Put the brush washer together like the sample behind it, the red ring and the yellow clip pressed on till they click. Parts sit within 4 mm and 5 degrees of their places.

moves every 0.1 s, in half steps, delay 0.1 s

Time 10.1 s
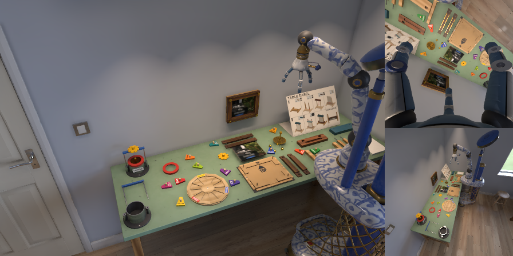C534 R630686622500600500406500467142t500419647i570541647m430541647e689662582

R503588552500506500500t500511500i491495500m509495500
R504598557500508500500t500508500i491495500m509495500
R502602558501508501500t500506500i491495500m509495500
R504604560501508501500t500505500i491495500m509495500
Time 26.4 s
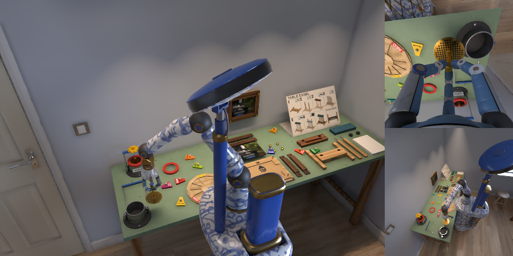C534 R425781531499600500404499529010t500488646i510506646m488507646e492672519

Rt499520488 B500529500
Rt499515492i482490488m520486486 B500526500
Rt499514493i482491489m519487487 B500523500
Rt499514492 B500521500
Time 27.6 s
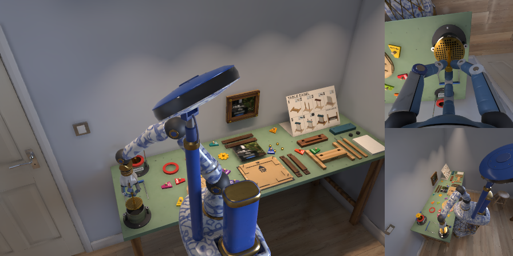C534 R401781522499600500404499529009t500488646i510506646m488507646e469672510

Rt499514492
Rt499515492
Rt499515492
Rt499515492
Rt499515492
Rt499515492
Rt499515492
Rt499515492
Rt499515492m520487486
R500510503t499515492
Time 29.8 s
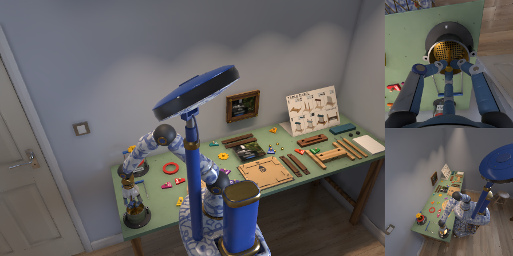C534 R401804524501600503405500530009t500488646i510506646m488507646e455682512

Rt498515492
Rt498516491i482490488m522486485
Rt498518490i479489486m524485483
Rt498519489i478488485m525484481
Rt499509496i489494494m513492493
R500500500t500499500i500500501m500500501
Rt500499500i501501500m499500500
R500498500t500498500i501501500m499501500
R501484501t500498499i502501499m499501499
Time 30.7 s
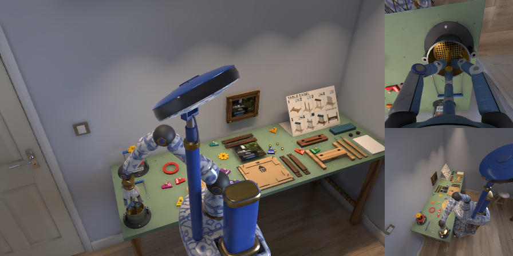C534 R401805524501600503405500530013t500486647i512507647m486508647e455682512

R503460503t500497499i503502499m498501499
R509450516499498499500t500491500i508505500m493504500
R517454539499494499500t500487500i512507500m488507500
R528470567500488500500t500483500i515509500m485509500
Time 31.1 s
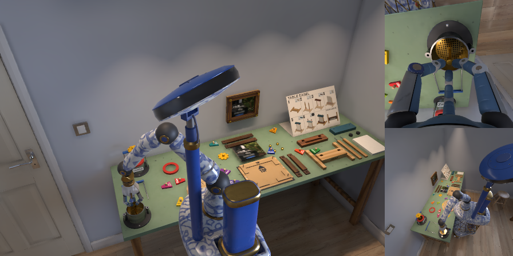C534 R402798525501600502404500530020t500482646i515509646m484509646e459679513

R538488593500484500500t500482500i516509500m484509500
R543502608499482501500t500482500i517509500m483510500
R547508612499482499500t500482500i517509500m483510500
R547514612499482499500t500482500i517510500m483510500
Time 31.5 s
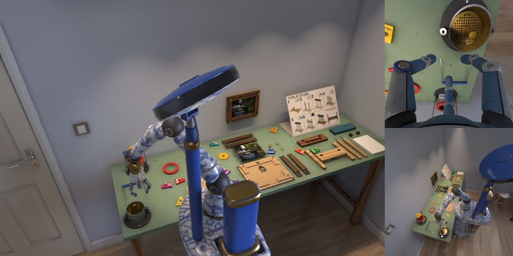C534 R409795544500600502402500519061t500461646i533519646m466519647e465676522

R546518610500482500500t500482500i517510500m483509500
R546522610500482500500t500483500i516509500m485509500
R546522610500482500500
R546522610500482500500m495503499
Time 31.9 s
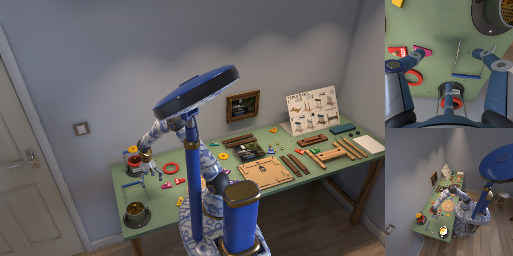C534 R420799568500600501400500505107t500438647i553530647m446531647e469679535

R546522610501482501500
R546522610501482501500
R546522610500482500500
R543522608500482500500
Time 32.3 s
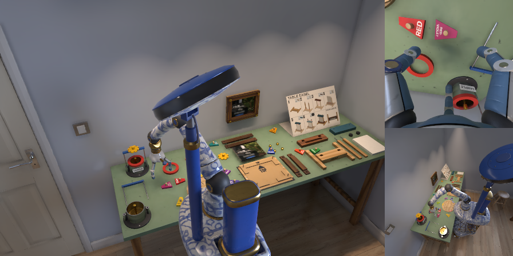C534 R430804593500600500400500491119t500433647i558533647m442534646e474686550

R542520603501482501500
R537516586503486500500
R528512565501490499500
R514508539500494500500
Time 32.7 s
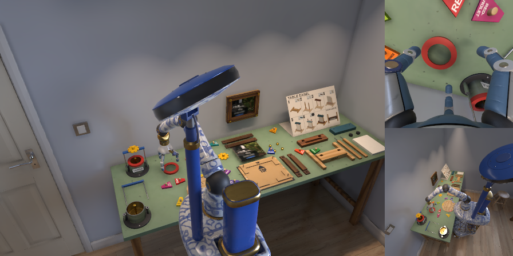C534 R440808615500600499402500478119t500433646i558533647m442534646e479697563

R505502514501498501500
hold
hold
R500504500
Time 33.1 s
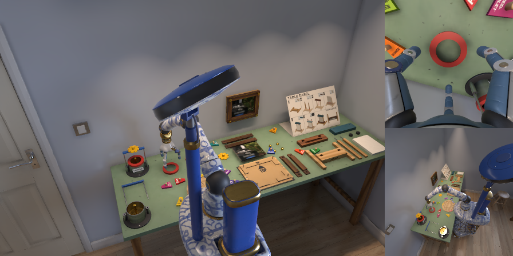C534 R441809620500600500403500475119t500433646i558533647m442534646e480699565

R501520499
R504538496
R504548496
R504546499
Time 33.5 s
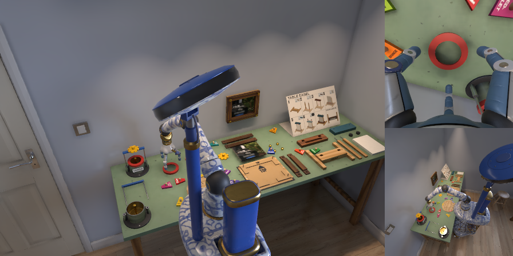C534 R442813619500600500403500475119t500433646i558533647m442534646e480701566

R501536499
R501530499
R501526499
R501522499
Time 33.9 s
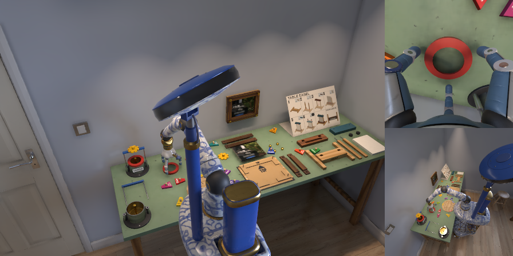C534 R442822619500600500403500475119t500433646i558533647m442534646e479706569

R500512500
R500504500
hold
hold
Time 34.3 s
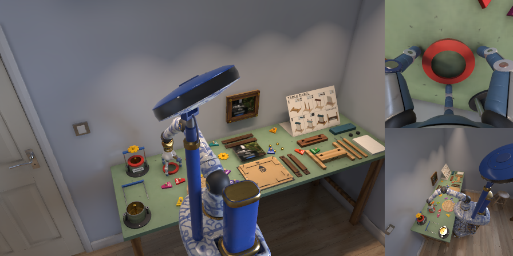C534 R443825619500600500403500475119t500433646i558533647m442534646e478708570

Rt500507500i496498500m505497500
hold
Rt500505500i496498500m505497500
Ri496498500m505497500
Ri496498500m505497500
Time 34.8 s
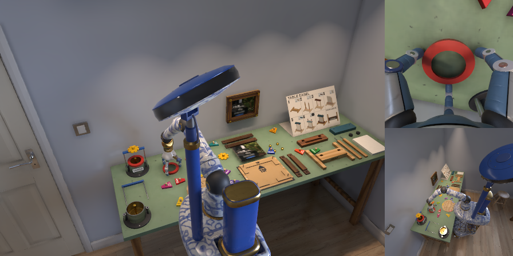C534 R443825619500600500403500475108t500439646i555531647m446531646e478708570

Rt500501500i496498500m505497500
Rt500503500i496497500m505497500
Rt500504500i496497500m501500500
Rt500508500i488493500m512493500
Rt500527498i465481494m535480493
Rt500544491i447470480m553469478
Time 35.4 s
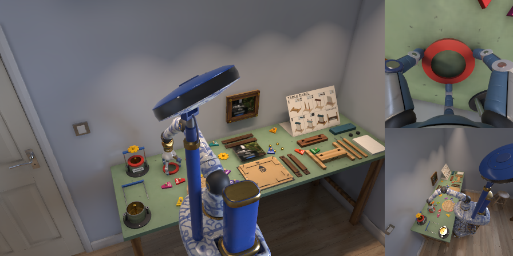C534 R443825619500600500403500475101t500440646i551529646m450529646e478708570

Rt500548488i443468475m557468473
R500486500m556468473
R500460500
R495438486500498500500i444468474
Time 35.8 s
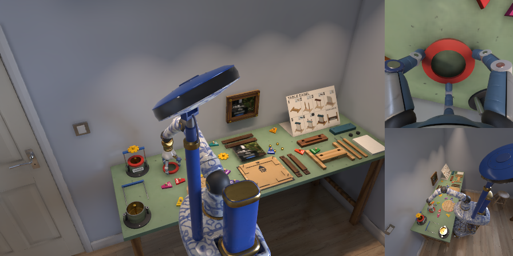C534 R442823619500600500403500475097t500442646i549528647m452528646e478707569

R486430461500494500500
R471438434500490500500e489438450
R460450408500488500500
R454460395499486499500
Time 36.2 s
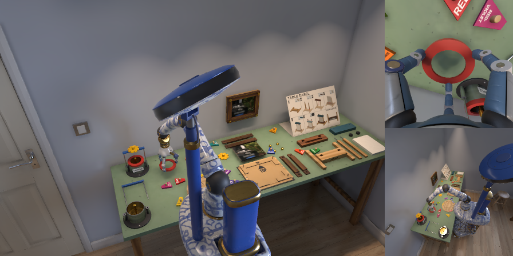C534 R438809608499600501405500470097t500442646i549529647m452528646e479695562

R454462392499486499500
R454462392499486499500
R454462390499486499500
R454462390499486499500
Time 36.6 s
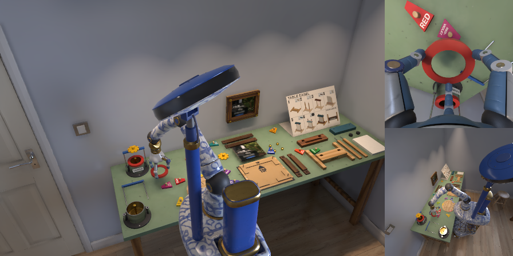C534 R427801585500600501408500460097t500442646i548529647m452528646e475684548

R454462392500486500500
R452464394499486501500
R453468391497486500500
R453478391499484499500
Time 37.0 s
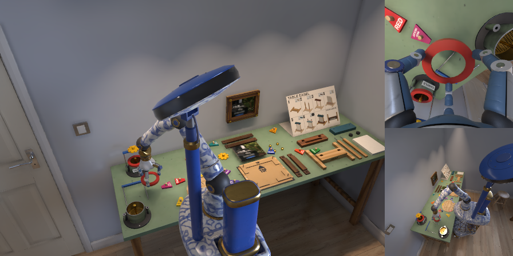C534 R417793561500600501413500451097t500442646i548529647m452528646e473677535

R451490389500484500500
R453504391499486501500
R455518397497488500500
R462522410497488500500
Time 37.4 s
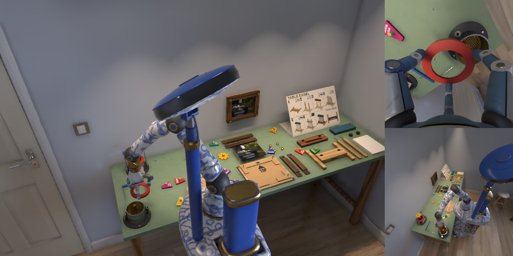C534 R408791540500600501418500442097t500442646i548529647m452528646e469675526

R470518433500490500500
R484512460
R493506484499498501500
hold
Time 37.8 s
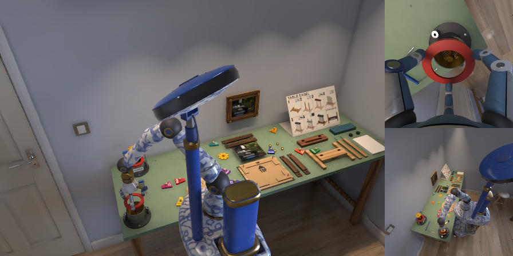C534 R401795524500600501422501437097t500442646i548529647m452528646e462678521

hold
hold
R501514499501500504500
R503530497503500509500
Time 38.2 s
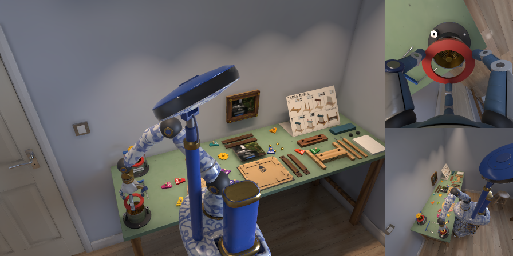C534 R401796524499600500423500437097t500442646i548529647m452528646e462678521

R504536496502500511500
R503532497502500511500
R503526500503500509500
R503522500
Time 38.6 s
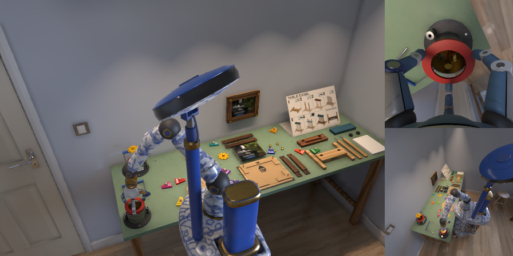C534 R401803524492600502423495437097t500442646i548529647m452528646e461679521

R497516500
R494508503
R494506503499500496500
R494506503496500490500
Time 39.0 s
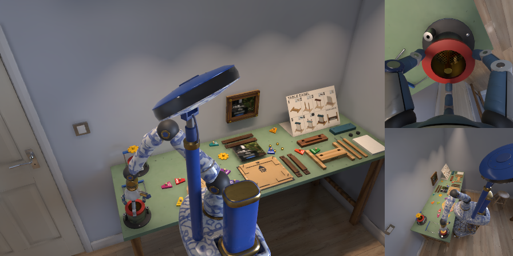C534 R401807524492600502423495437097t500442646i549528647m452527646e459681521

R496508501495500489500
R499510501496500490500
R499514501497500494500
R500516500
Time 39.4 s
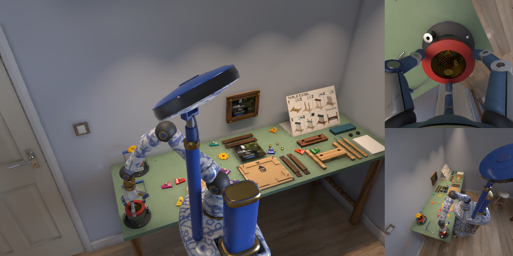C534 R400808524500600499422499437097t500442646i549528646m452528646e456684523

R500522500
R500526500
hold
hold
R501516501
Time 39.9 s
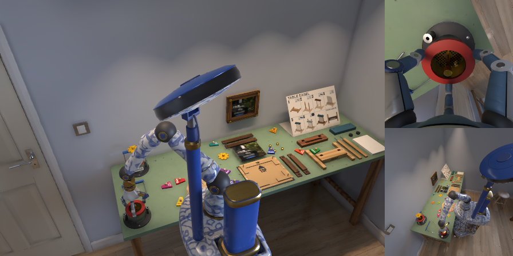C534 R400809524500600500422500437097t500442646i549528646m452527646e455685523

R501508501
R500500500
R500494500
R500494500500500500500
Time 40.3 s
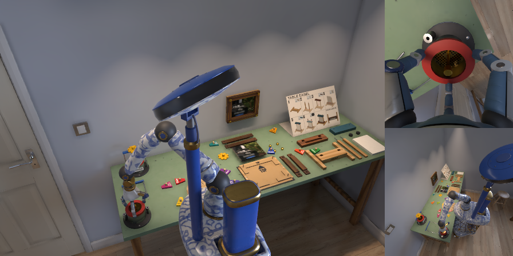C534 R400808524500600499422500437097t500442646i549528647m452527646e455685523

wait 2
R500496500t500525498i468482494m532482494
R501498499t500499500i500500501m500500501
Ri501500500m499500500
R500494500t500499500i501500500m499501500
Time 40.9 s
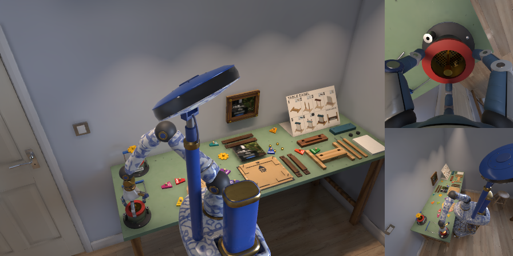C534 R401808524500600499422499437100t500441646i550529647m451528647e455684523

R501476501t500499500i501500500m500501500
R503460500t500498500i501501500m499501500
R501456499t500493500i507504500m493504500
R500462500t500493500m492504500
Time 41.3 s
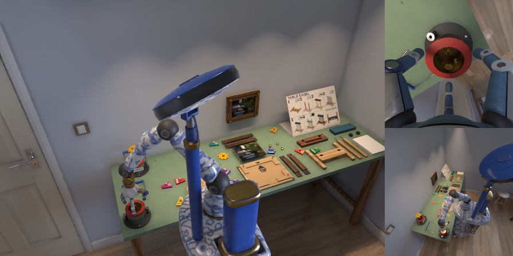C534 R401802524500600499422499437104t500438646i551530647m449529647e458682523

R500478500
hold
Rt500500501
hold
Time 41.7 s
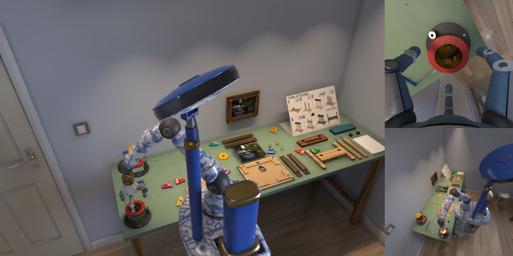C534 R401798524500600499422500437118t500432646i557533647m442533647e461680522

R501498504500498500500t500507500i498499500m502499500
R496488523500488500500t500512500i494496500m507496500
R492480544500474500500t500512500i490495500m510494500
R487478567500462500500i490495500m510494500
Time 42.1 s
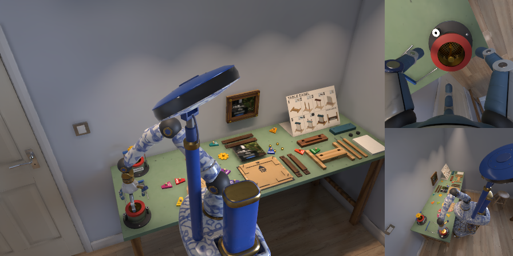C534 R400797527500600499427500432107t500441647i554531647m446531647e461680523

R483482587500452500500t500504500i490495500m510494500
R481496597500448500500t500503500i490494500m510494500
R480510598500446500500t500504500i490494500m510494500
R480526598501446501500t500506500i490494500m510494500
